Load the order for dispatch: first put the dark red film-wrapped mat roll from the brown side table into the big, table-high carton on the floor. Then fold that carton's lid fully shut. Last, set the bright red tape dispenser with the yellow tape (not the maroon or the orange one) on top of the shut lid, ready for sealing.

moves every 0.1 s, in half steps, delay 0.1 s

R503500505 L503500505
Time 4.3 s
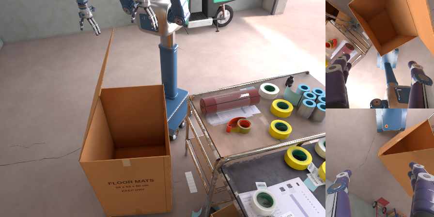C543 R371667619500600500587500450126t500425646i512574647m488574647e414591693 L469633562500600500414500550126t500575645i512426647m488426647e511591636

Lt500502499i500498499m500498499
Lt500510494i500490495m500490495
R503498504 Lt500519488i500480489m500480489
Lt500522483i500476484m500476484
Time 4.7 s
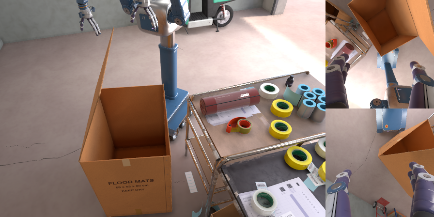C543 R371667619500600500587500450126t500425646i512574647m488574647e414591693 L468632562500600500414500550126t500581642i512420644m488420644e511591635

Lt500517485i500481486m500481486
Lt500510491
hold
hold
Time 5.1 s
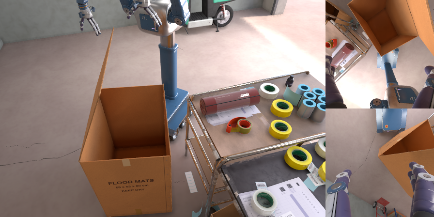C543 R371667619500600500587500450126t500425646i512574647m488574647e414591693 L468632562500600500414500550126t500602626i512399629m488399629e511591635

L507502505t500499501i500501501m500501501
L526520499500508502500t500488510i500513508m500513508
L547540493501518504500
L569556486499524504500t500487510i500512507m500512507
L578562482499526504500t500496503i500506504m500506504
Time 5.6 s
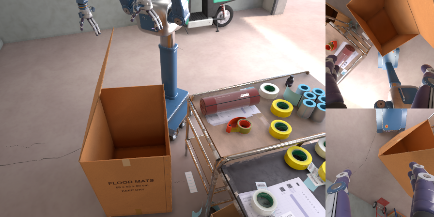C543 R371667619500600500587500450126t500425646i512574647m488574647e414591693 L473637561499600501417499556126t500594633i512408635m488408635e516590636

L580566482500526502500t500494504i500503502m500503502
L582570483502526500500i500503503m500503503
L583570485504526497500t500496503i500503503m500503503
L581568486503526495500t500494503i500506503m500506503
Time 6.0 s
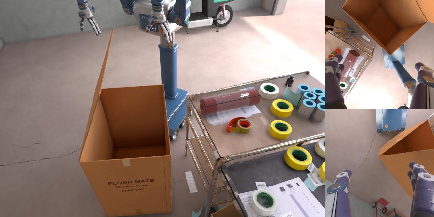C543 R371667619500600500587500450126t500425646i512574647m488574647e414591693 L490652557497600502430496571126t500586638i512414639m488414639e531591633

L585570485505524495500t500499501i500502501m500502501
L587570485507522495500
L587568487507522495500
L586568489507522495500
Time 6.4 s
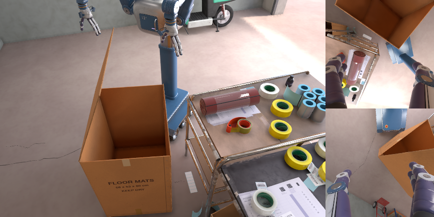C543 R371667619500600500587500450126t500425646i512574647m488574647e414591693 L507668553500600507445494583126t500583640i512418642m488418642e546596625

L588568491509520494500
L588566492509518494500
L589568494507516495500
L591568496507514495500
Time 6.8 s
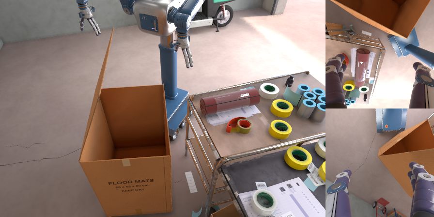C543 R371667619500600500587500450126t500425646i512574647m488574647e414591693 L525683550503599513459490591126t500584640i512417641m488417641e560607618

L591566498507512496500
L592566500507510496500
L594566502507508496500
L595564503505504497500
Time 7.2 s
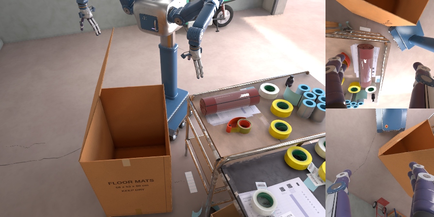C543 R371667619500600500587500450126t500425646i512574647m488574647e414591693 L543699548506598518469485594126t500584640i512417641m488417641e573621614

L597564505504502497500
L598562509
L596560511501500496500
L596560513501500496500
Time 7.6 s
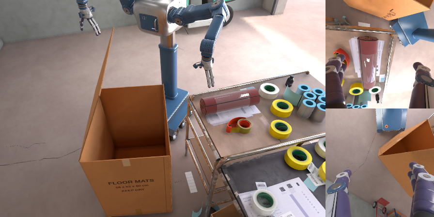C543 R371667619500600500587500450126t500425646i512574647m488574647e414591693 L561714546507598520472483594126t500584640i512417641m488417641e584637613

L597560515502502498500
L597558517
L595554518502500498500
L596554520
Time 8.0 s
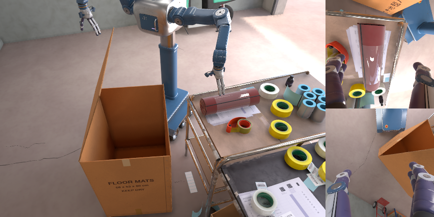C543 R371667619500600500587500450126t500425646i512574647m488574647e414591693 L579729545507597521474482595126t500584640i512417641m488417641e589649614

L589548519
L581542518
L569534521500502498500
L553524520
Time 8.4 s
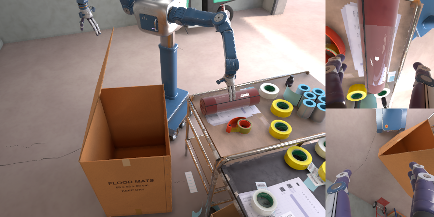C543 R371667619500600500587500450126t500425646i512574647m488574647e414591693 L597743546508597522473480594126t500584640i512417641m488417641e587653611

L528508519498500498500
hold
hold
L502488518
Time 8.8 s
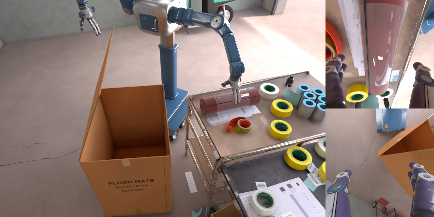C543 R371667619500600500587500450126t500425646i512574647m488574647e414591693 L604747546508597522474481595126t500584640i512417641m488417641e585655609

hold
L502488520
hold
L502488522
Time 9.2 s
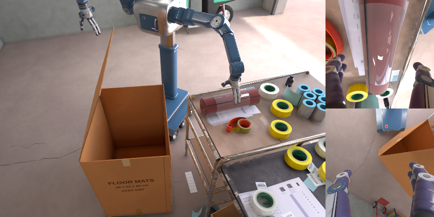C543 R371667619500600500587500450126t500425646i512574647m488574647e414591693 L604747547508597522474481595126t500584640i512417641m488417641e586655609

hold
hold
hold
L502516520
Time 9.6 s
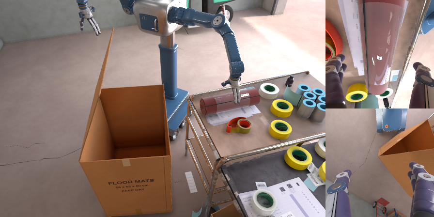C543 R371667619500600500587500450126t500425646i512574647m488574647e414591693 L604747547508597522474481595126t500584640i512417641m488417641e586655610

L503546524498500498500
L505562525
L505562524498500498500
L504552522
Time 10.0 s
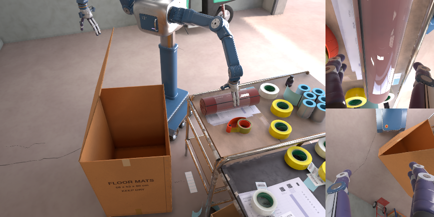C543 R371667619500600500587500450126t500425646i512574647m488574647e414591693 L605757549509597521474482595126t500584640i512417641m488417641e583657606

L504542522
L506528519496500501500
L504520518
L503506514
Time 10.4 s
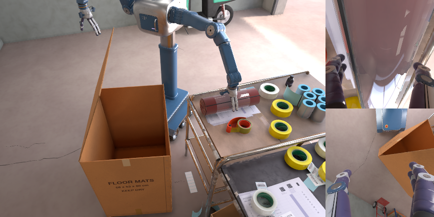C543 R371667619500600500587500450126t500425646i512574647m488574647e414591693 L606769551509597520474483595126t500584640i512417641m488417641e578662602

hold
hold
hold
Lt500494504i500506504m500506504
Lt500488505i500512505m500512505
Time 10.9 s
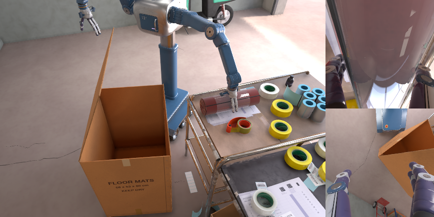C543 R371667619500600500587500450126t500425646i512574647m488574647e414591693 L606771551509598520475483595126t500584640i512417641m488417641e577663601

Lt500488504i500513504m500513504
Lt500491502i500512502m500512502
Lt500497501i500514501m500514501
Lt500499500i500511500m500511500
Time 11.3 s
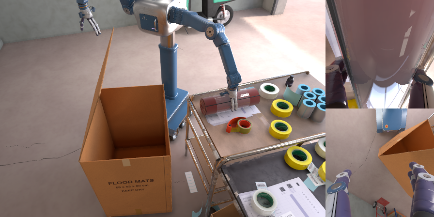C543 R371667619500600500587500450126t500425646i512574647m488574647e414591693 L606771551509598520475483595123t500571645i512431646m488431646e577663601

Lt500505499i500502501m500503501
L500490512t500492504i500507503m500508503
Lt500480506i500515504m500515504
Lt500476506i500518503m500518503
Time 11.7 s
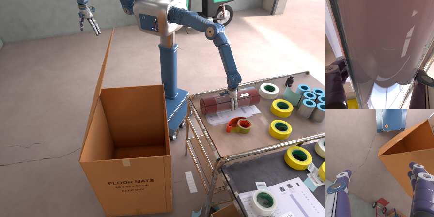C543 R371667619500600500587500450126t500425646i512574647m488574647e414591693 L606771551509598519474483595123t500574645i512435647m488435646e577663601

Lt500475506i500524502m500525502
Li500525502m500526502
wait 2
L500466508502500498500
L496438503501502494500
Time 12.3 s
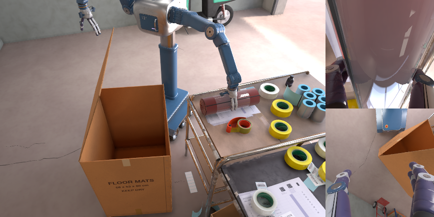C543 R371667619500600500587500450126t500425646i512574647m488574647e414591693 L606771551509598519475483595118t500570646i512435647m488435646e577663601

L489414488499504484500
L480396473498508472500
L471400459498510460500
L465416448497512454500
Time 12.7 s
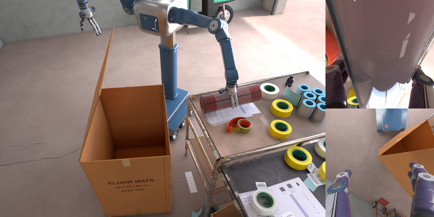C543 R372667619500600500587500450126t500425646i512574647m488574647e414591693 L604758546521596519477486596118t500570647i512435647m488435646e581655604

L463434446498514451500
L463444446498516449500
L465450456496516452500
L464450471497514454500
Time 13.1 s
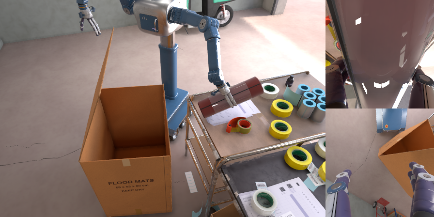C543 R371667618500600500587500450126t500425646i512574647m488574647e414591693 L597746531555582514483495598118t500570647i512435647m488435646e563649594

L462448483496514452500
L462450491496516452500
L462454504496514452500
L460456516496514452500
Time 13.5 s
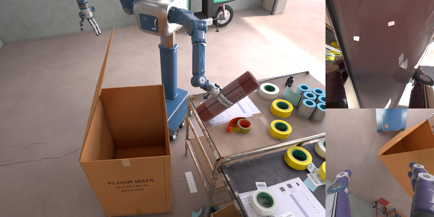C543 R371667619500600500587500450126t500425646i512574647m488574647e414591693 L589737524581558504494501600118t500570646i512435647m488435646e546650588

L462460522496514452500
L466466525496514452500
L473478526498514451500
L478490523498514451500
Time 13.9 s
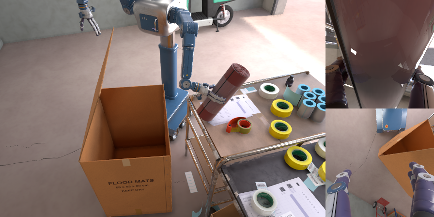C543 R371667619500600500587500450126t500425646i512574647m488574647e414591693 L581730525596525493507503600118t500570646i512435647m488435646e534652586

L487502517496512452500
L493508514497512456500
L496504513498508472500
Lt500478505i500525502m500526502
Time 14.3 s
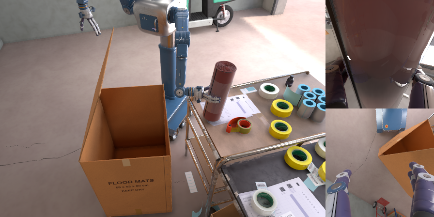C543 R371667619500600500587500450126t500425646i512574647m488574647e414591693 L576731527598490482518500598118t500570646i512435647m488435646e525667585

hold
hold
hold
hold
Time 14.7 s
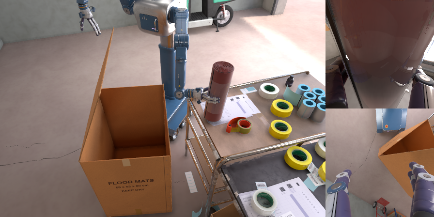C543 R371667619500600500587500450126t500425646i512574647m488574647e414591693 L576732528597486481519500598118t500570646i512435646m488435646e525669585

hold
L504488507
hold
hold
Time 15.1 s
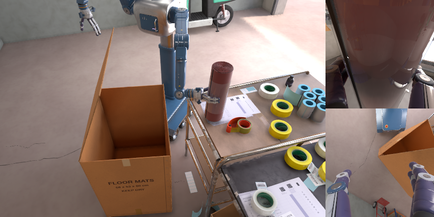C543 R371667619500600500587500450126t500425646i512574647m488574647e414591693 L576732527597486481519499598118t500570646i512435646m488435646e525669585

L502488508
hold
L502496508
L504510507
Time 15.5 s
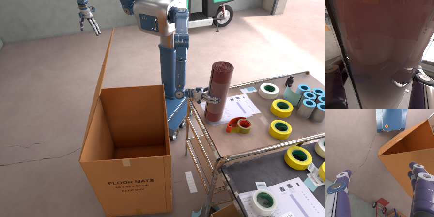C543 R371667619500600500587500450126t500425646i512574647m488574647e414591693 L576732527597486481519500598118t500570646i512435646m488435646e525669585

L504518507
L502514508
L502506508
L504502509
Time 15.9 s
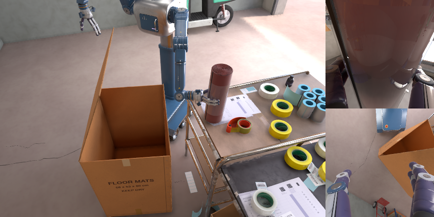C543 R371667619500600500587500450126t500425646i512574647m488574647e414591693 L576736527597486481519500598118t500570646i512435646m488435646e523674585

hold
hold
L504504507t500484504i500519502m500520502
Lt500495502i500506501m500507501
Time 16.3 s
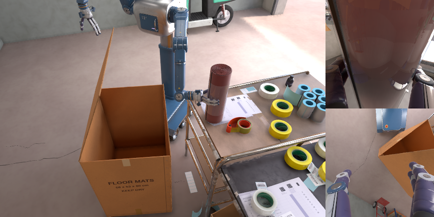C543 R371667619500600500587500450126t500425646i512574647m488574647e414591693 L576736527597486481519500598118t500570646i512435646m488435646e523675586

Lt500501500i500499500m500499500
Lt500503500i500497500m500497500
Lt500504499i500496500m500496500
Lt500515492i500482494m500482494
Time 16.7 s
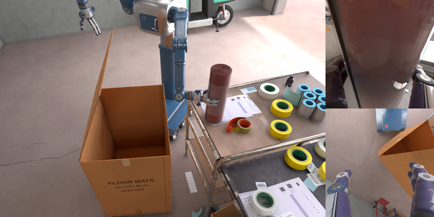C543 R371667619500600500587500450126t500425646i512574647m488574647e414591693 L576737528597486481519500598124t500573646i512432646m488432646e523676586

Lt500517490i500484495m500485495
Lt500511493i500489496
Lt500501499i500497498
Lt500496502
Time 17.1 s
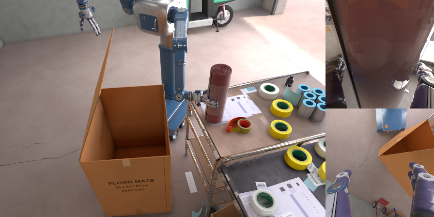C543 R371667619500600500587500450126t500425646i512574647m488574647e414591693 L576737528597486481519500598126t500589637i512416641m488417641e523676586

hold
hold
hold
hold
hold
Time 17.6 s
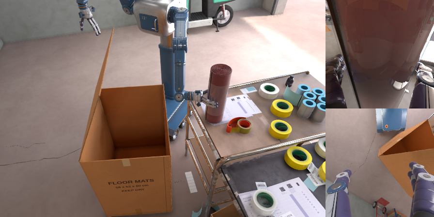C543 R371667619500600500587500450126t500425646i512574647m488574647e414591693 L576737528597486481519500598126t500585639i512416640m488416641e523676586

hold
L501490506
L487476509501500504500
L472458512503498514500
L467436509506498529500
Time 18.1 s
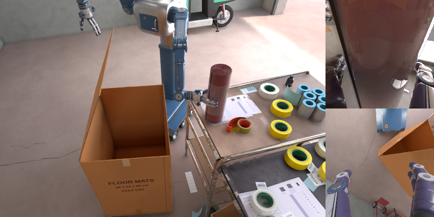C543 R371667619500600500587500450126t500425646i512574647m488574647e414591693 L575736528597488481519499598126t500585639i512416640m488416641e523673585

L475420507509500543500
L485414507510498551500
L495416507511498555500
L503420504511498557500
